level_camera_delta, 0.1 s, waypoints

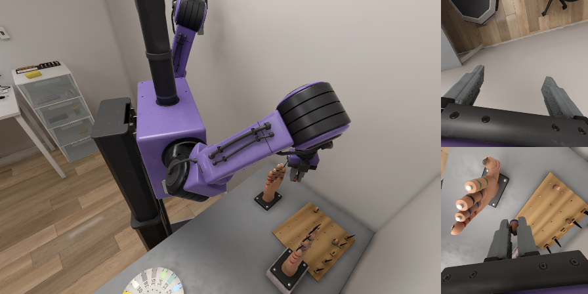R 291 597 506, 1 100 0, 99 -1 -17, 15. L -103 218 1081, 0 100 0, -28 0 96, 94. Base. Camera 816, 1 66 75, 100 -1 0

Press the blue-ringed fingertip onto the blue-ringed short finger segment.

R445455532500552501485 L500500500 B500500500
